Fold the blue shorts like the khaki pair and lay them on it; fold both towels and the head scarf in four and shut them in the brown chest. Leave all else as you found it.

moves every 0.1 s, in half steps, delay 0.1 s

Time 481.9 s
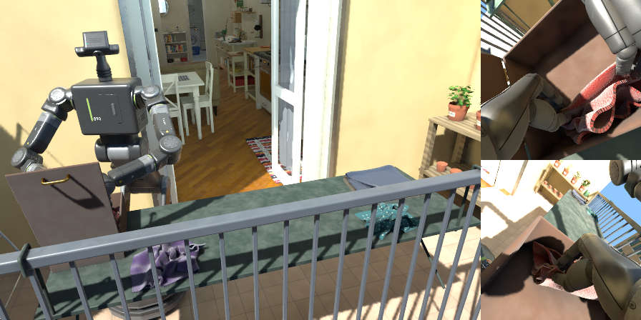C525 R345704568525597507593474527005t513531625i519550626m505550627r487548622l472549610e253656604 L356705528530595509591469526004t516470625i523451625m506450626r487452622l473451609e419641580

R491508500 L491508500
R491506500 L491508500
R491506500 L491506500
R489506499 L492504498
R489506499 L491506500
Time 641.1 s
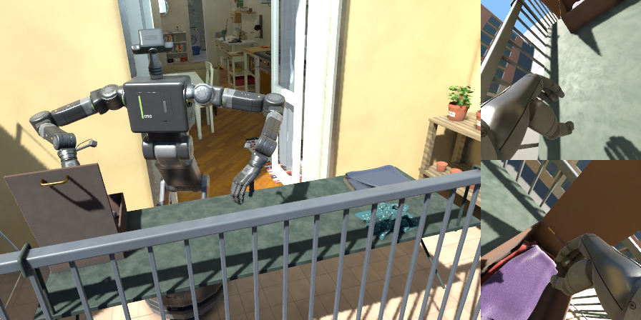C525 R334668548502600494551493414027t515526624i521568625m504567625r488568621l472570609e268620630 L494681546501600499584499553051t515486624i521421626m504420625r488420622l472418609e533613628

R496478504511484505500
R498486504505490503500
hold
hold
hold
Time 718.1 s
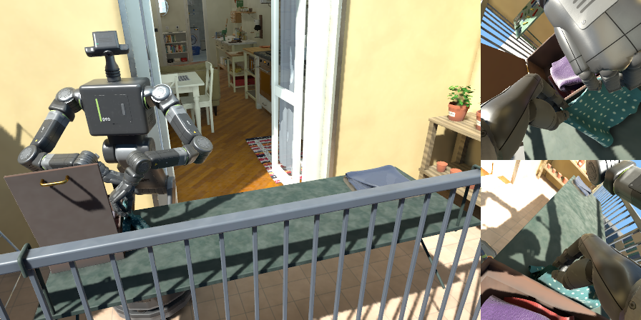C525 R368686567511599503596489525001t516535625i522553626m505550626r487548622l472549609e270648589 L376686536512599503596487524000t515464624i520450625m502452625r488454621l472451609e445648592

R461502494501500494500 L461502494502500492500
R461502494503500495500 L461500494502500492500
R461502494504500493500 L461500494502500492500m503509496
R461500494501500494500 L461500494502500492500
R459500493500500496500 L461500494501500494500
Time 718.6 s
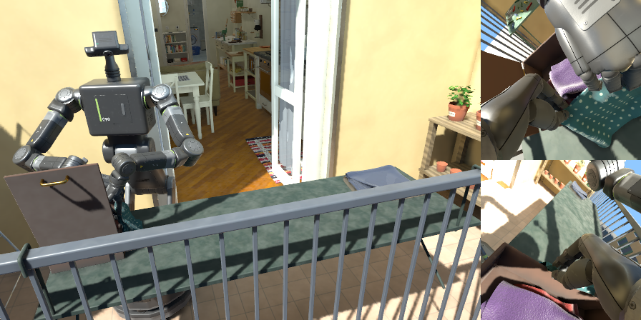C525 R359687565516599504596483524001t516535625i522553626m504550626r487548622l472549609e262649593 L367687534519598505595480524000t515464624i520451625m504452626r488453622l472451609e435648586

R462500495502500496500 L460500496500500496500
R461500494502500496500 L461500494500500496500
R462500496502500496500 L460500496500500496500
R460500496500500496500 L462498495500500496500
R460500496 L460498496500500496500
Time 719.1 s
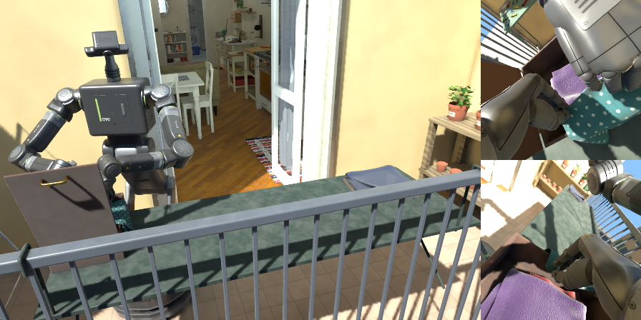C525 R350687563520598505595480524001t516535625i522553626m504551626r487548622l472549609e255649597 L357688532524597506594476524000t515464624i520451625m506452626r488453622l472451609e426647582

R462500496502500496500 L462498496
R462498495502500496500 L462498495500500496500
R462500495502500496500e477492511 L462500495500500496500
R462500495 L462500495502500496500
R462500495501500498500 L462500496
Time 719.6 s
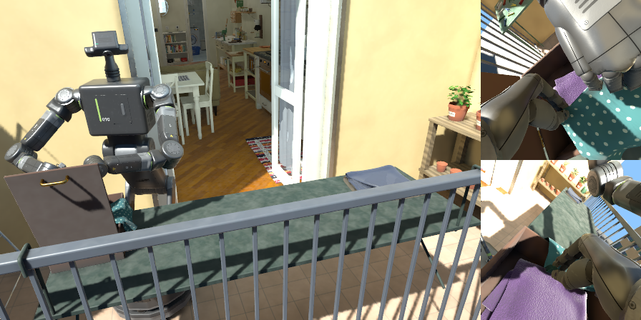C525 R340688561523597506594476524001t516536625i522553627m504551626r487548622l472549609e249648601 L348688530527596507593472524000t515464624i520451625m506452626r488453622l472451609e416645578

R464500496 L464498496501500498500
R464500496499500497500 L464500496
R464500496 L464500496
R464500496 L462500495498500499500
R462500495 L462500495
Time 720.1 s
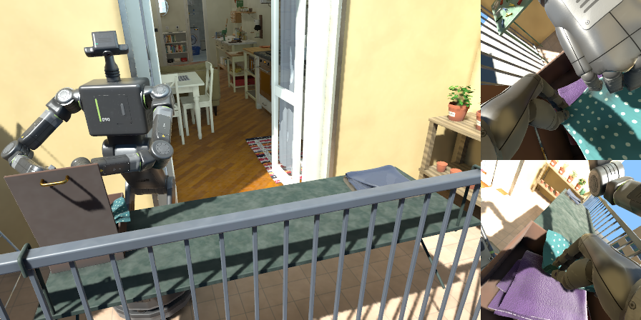C525 R331688560524597506594475524001t516536625i522553627m504551626r487548622l472549609e245647604 L338688529529596508593470524000t515464624i520451625m506452626r488453622l472451609e406643576

R462500495 L462500495
R464502496501500498500 L466500496501500498500
R472500497 L472498497
R480500499 L480498499
R491498500 L491498500
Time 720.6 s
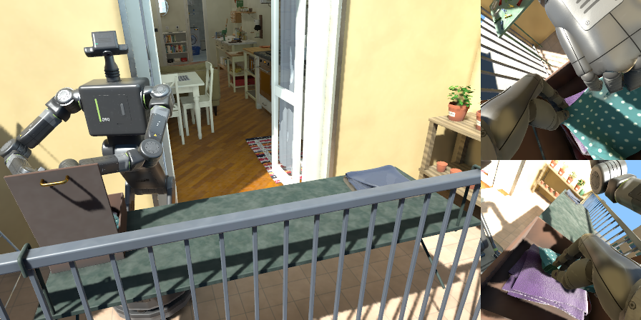C525 R322689558525597506594474524001t516536625i522553627m504551626r487548622l472549609e241646607 L330689527530595508592469523000t515464624i520451625m506452626r488453622l472451609e398641575

hold
L502498501
hold
R501498503
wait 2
R504498502 L504498504
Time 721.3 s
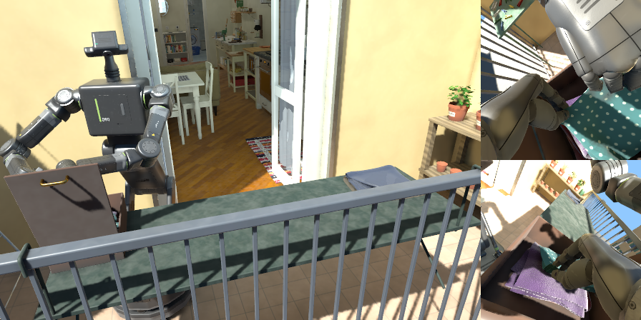C525 R321689558525597506594474524001t516536625i522553627m504551626r487548622l472549609e241646607 L329689527530595508592469523000t515464624i520451625m506452626r488453622l472451609e397641575

hold
hold
hold
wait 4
L502500501
R501502503 L499502502
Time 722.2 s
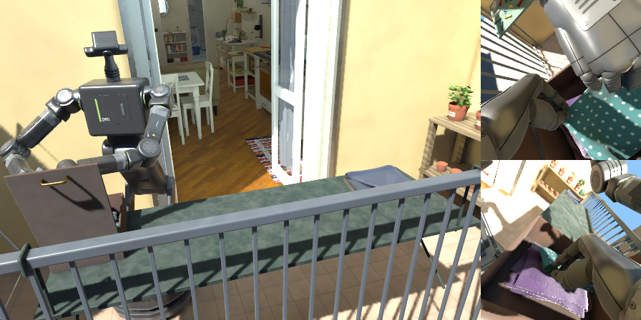C525 R321689558525597506594474524001t516536625i522553627m504551626r487548622l472549609e241646607 L329689527530595508592469523000t515464624i520451625m506452626r488453622l472451609e397641575

R499506502 L499506502
R496508503 L496508503
R496508503 L497510501
R496508503 L497510501
R499508502 L499510502
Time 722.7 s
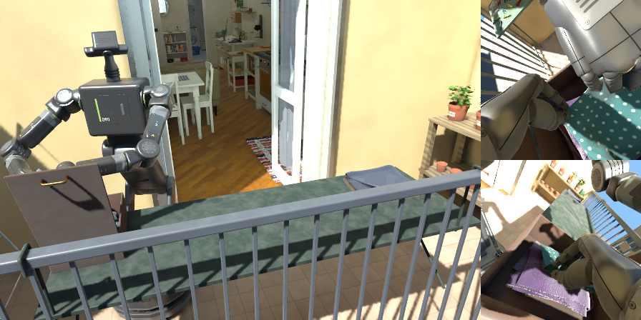C525 R320691558525597506594474524001t516536625i522553627m504551626r487548622l472549609e241646608 L328692527530595508592469523000t515464624i520451625m506452626r488453622l472451609e396642576

R499508502 L499510502
R499510502 L497510501
R497510501 L497508501
R497510501 L496508503e496496498
R496510503 L497508501e497494496
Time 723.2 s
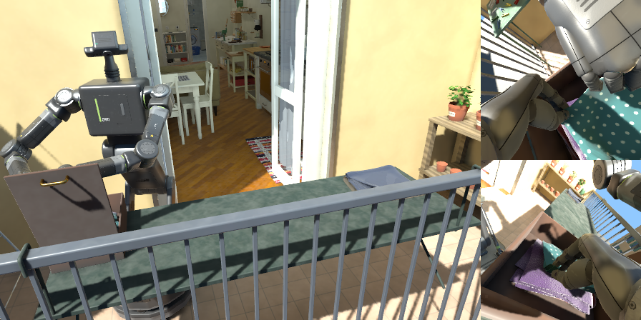C525 R319694558525597506594474524001t516536625i522553627m504551626r487548622l472549609e241647608 L327694527530595508592469523000t515464624i520451625m506452626r488453622l472451609e395642576

R498510504 L499510502e496494498
R499510502 L499508502e496496500
R499508502 L497508501e496496500
R497510501 L497508501e496496498
R497510501 L499508502e496498498
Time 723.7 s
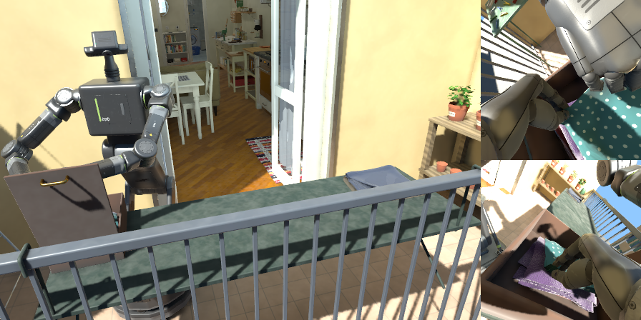C525 R318697558525597506594474524001t516536625i522553627m504551626r487548622l472549609e242648609 L326697527530595508592469523000t515464624i520451625m506452626r488453622l472451609e394641576

R497510501 L499508502e498498499
R499510502 L499508502e497498501
R499510502499500502500 L499508502e497498501
R499508502 L499506502499500502500e498496499
R499510502 L500506500e498498499
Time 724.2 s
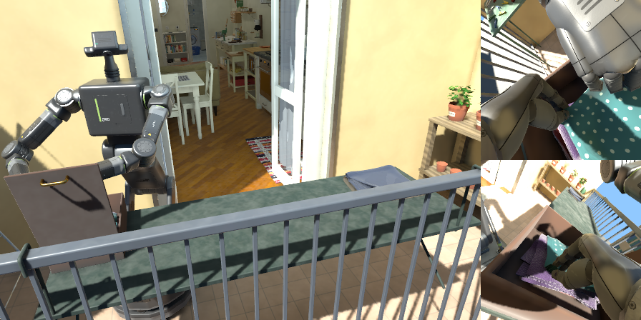C525 R317700558525597506594475524001t516536625i522553627m504551626r487548622l472549609e242649609 L325700527530595508592469523000t515464624i520451625m506452626r488453622l472451609e394640576

R499510502 L500506500e498496499
R499510502 L499506502e497498501
R499510502499500502500 L499506502499500502500e498498499
R499510502 L499506502e498498499
R501510503 L502506501e498498499
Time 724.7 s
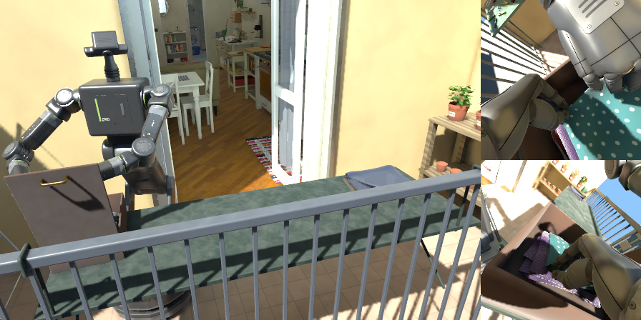C525 R317703558524597506594475524001t516536625i522553627m504551626r487548622l472549609e243650610 L324702527529595507593470524000t515464624i520451625m506452626r488453622l472451609e393640575

R500508500 L500504500e497496501
R500508500 L499504502499500502500e499494497
hold
R501502503
hold
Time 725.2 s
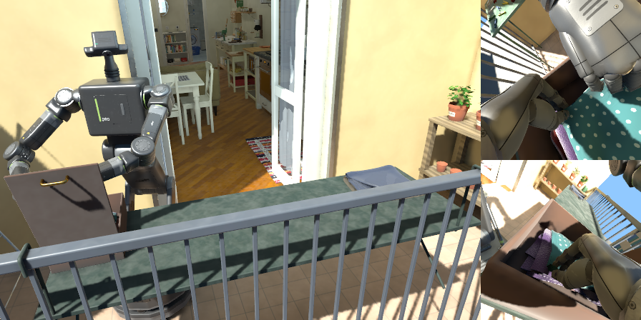C525 R316705558524597506594475524001t516536625i522553627m504551626r487548622l472549609e243650610 L324703527528596507593471524000t515464624i520451625m506452626r488453622l472451609e393639575

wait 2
R502496501501500503500t502530487i497481491m501492495l500501501 L504498502t503473489i499516493m499508495r500499500l500499500
Rt501518493i498490496m500499498r500506500l499506501 L505498503499500502500t502484494i500506497m499501497r499493500l500495500e509496496
R504496502t499502498i499504499m500510499r500512500l499512501 L505498503500500504500t500499499i501492500m499491499r499483502l499488500e514492494
R505498503499500502500t499493500i500511500m499511500r500515500l500515500 L505496503t500507500i501486501m499485499r500487500l500486500e513492496
R504496502498500504500t499491500i500513499m500512499l500510500 L504494502498498504500t500508500i500484500m499485500l500486500e512498499
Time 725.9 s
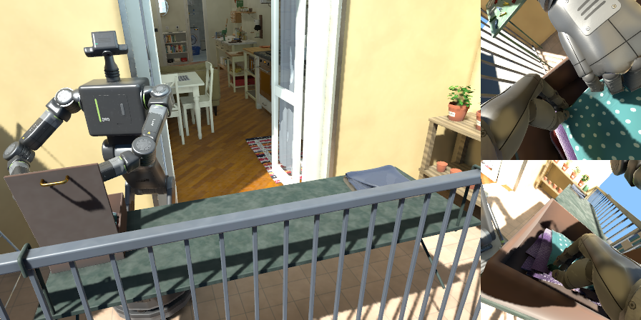C525 R317705558523597506594476524004t516537624i521556626m504556625r487555622l471557610e243650609 L325703527527596507593473524001t515463624i521448626m505447625r487443623l472444609e396638574

R504496502t499491501i500510499r500507500l501506499 L504496502498498504500i500488499r501495499l501493500e511500501
Rt500497500i500503499m500503500l501504499 L505498503499500506500i500496499m500497500l501496500
R504496502501500503500i500499499 Lt500501500
R504496502500500504500i500498500l500502500 L504496504500500504500m500501500
L503496504498500504500
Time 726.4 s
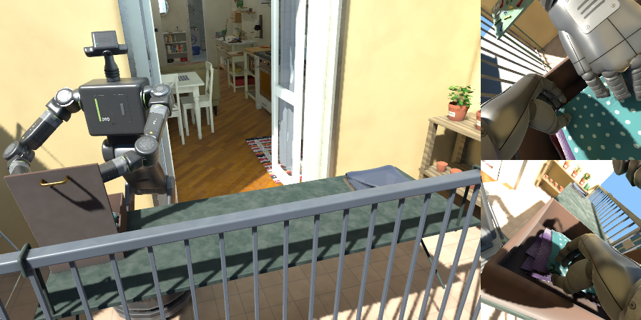C525 R317705558521598506595479524022t515529624i521566625m504565625r487565622l473567609e243649609 L325703527523597506594476524021t515471624i521435625m504435625r488435622l473433609e398639574

hold
L504498502
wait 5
R504496502
hold
hold
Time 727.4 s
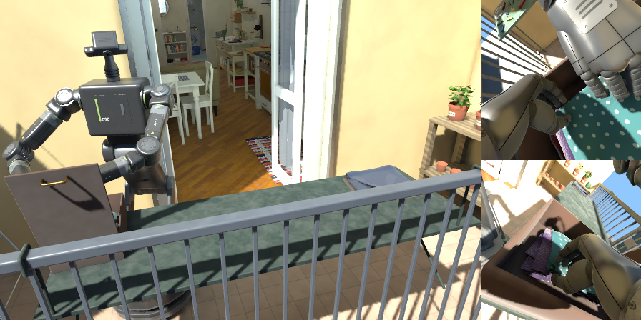C525 R317705558520598506595480524021t515529624i521565625m504565625r487565622l472567609e243649609 L325703527522597506594477524021t515471624i521435625m504435625r488435622l473433609e400639574

hold
R502488501499500502500 L501488503499498502500
R502474501498502504500 L501476503500498504500
R501458503496502507500e483476494 L502462501499498506500
R501448503497504510500 L503454499498498508500
R499442502497504510500 L503448499497496510500
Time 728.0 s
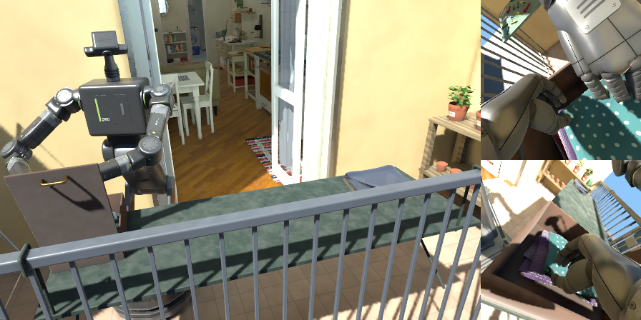C525 R317698558516599504596484523021t515529624i521565625m504565625r487565622l472567609e241646608 L325697527518598505595481526021t515471624i521435625m504435625r488435622l473433609e403638573

R499442502497506510500 L504446502497494510500
R496442503497512510500 L509446504497488510500
R493444501498518508500 L517448506496482507500
R488450501499522506500 L529454510497476505500
R487456500500524504500 L538460512497476505500
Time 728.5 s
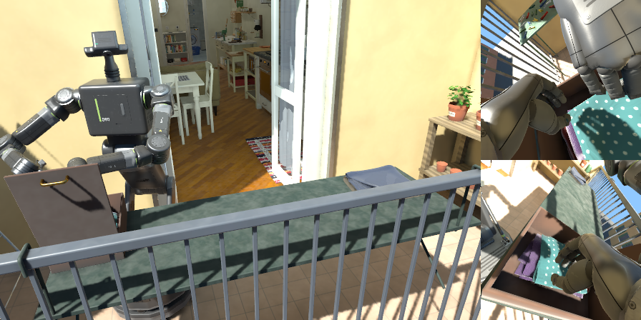C525 R315685558509600501599491512021t515529624i521565625m504565625r487565622l472567609e236639608 L327684528511599504592488537021t515471624i521435625m504435625r488435622l473433609e412636573

R486464502500524504500 L547466514497478505500
R486468502500522504500 L550468516498478504500
R484470501500520504500 L550470516498480504500e557492511
R485470499501520503500 L550474516500480504500
R485470499501522503500 L550476516498480504500
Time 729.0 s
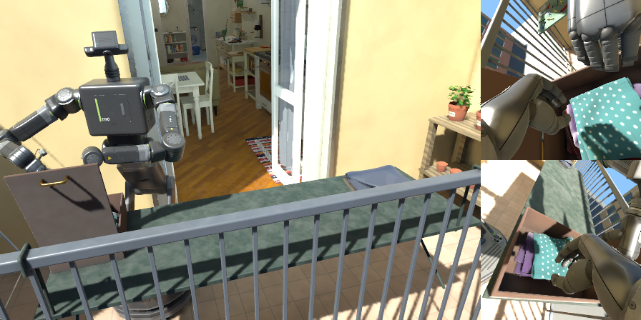C525 R310677558505600500600495493021t515529624i521565625m504565625r487565622l472567609e230634612 L339677531506600503584493554021t515471624i521435625m504435625r488435622l473433609e427635576

R484470501500522504500 L551476519498478504500
R484468501500524504500 L551474519498476504500
R484466501501526503500 L553474520498474504500
R486466502499528502500 L552478521498472504500
R484468501499528502500 L551480523497472501500
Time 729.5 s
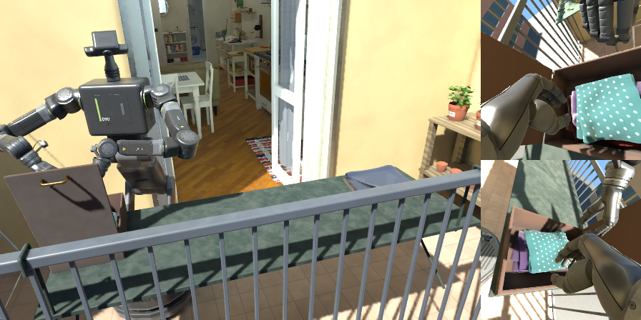C525 R306669557503600499596497472021t515529624i521565625m504565625r487565622l472567609e226630616 L351671536502600503571497571021t515471624i521435625m504435625r488435622l473433609e440635581

R487470500501526503500 L549480522497474501500
R485470499501526503500 L551480523497474501500
R485470499501526503500 L551484523499474502500
R484472501501526503500 L550486525499474502500
R488478501501522503500 L541490521499478502500
